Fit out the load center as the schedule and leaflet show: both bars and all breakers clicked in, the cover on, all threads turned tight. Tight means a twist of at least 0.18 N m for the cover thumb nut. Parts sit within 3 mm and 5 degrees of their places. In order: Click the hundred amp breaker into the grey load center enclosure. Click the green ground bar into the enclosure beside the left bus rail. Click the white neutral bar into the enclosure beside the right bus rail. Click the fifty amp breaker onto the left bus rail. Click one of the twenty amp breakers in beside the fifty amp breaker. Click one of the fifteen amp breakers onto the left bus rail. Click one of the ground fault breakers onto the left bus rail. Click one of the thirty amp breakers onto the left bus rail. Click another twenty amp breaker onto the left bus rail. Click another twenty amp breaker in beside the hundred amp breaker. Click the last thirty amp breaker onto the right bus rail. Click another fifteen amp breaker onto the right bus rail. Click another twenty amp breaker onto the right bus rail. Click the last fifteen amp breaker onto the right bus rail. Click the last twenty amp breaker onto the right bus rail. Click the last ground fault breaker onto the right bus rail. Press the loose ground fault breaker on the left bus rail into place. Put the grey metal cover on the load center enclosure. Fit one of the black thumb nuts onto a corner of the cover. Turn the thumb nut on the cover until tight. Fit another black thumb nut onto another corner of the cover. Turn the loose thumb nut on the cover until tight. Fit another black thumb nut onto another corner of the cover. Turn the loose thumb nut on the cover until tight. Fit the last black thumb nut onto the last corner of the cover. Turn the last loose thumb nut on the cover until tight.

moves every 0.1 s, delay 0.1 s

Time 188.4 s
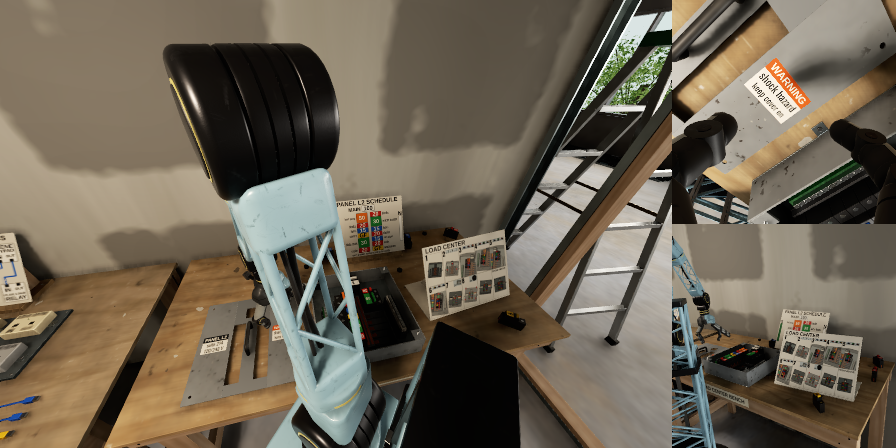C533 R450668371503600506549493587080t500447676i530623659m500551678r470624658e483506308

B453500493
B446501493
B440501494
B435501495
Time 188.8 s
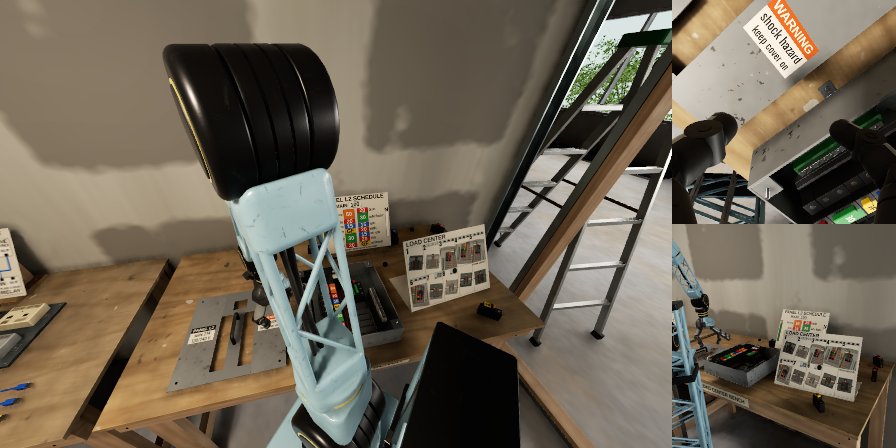C533 R450668371503600506549493587080t500447676i530623659m500551678r470624658e482506309

B431501497
B428501497
B426501498
B424501498
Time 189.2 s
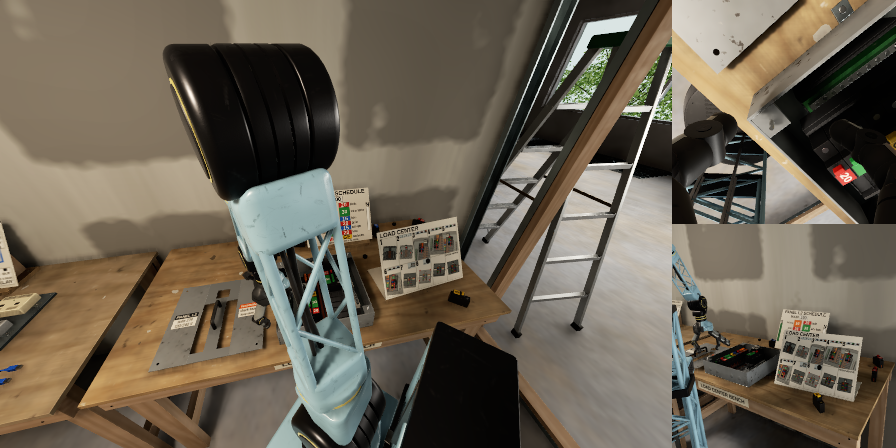C533 R450668371503600506549493587080t500447676i530623659m500551678r470624658e481506309

B424501499
B426501500
B429501500
B432501501
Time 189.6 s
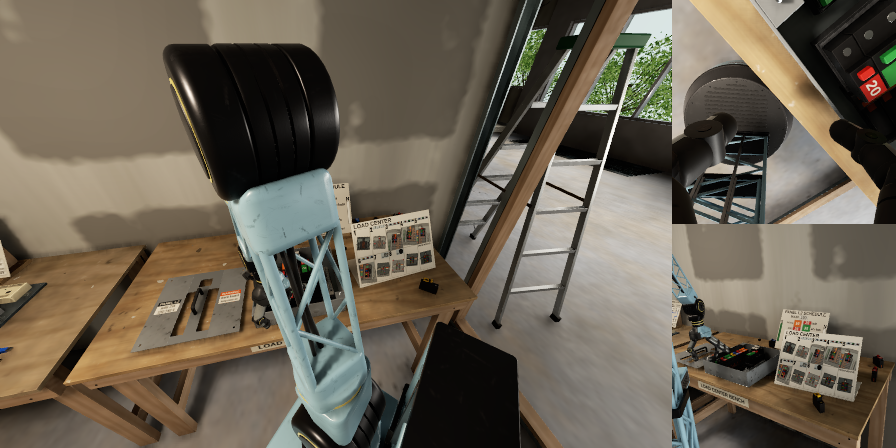C533 R450667371503600506549493587080t500447676i530623659m500551678r470624658e481506309

B436501501
B441501502
B447501502
B455501502
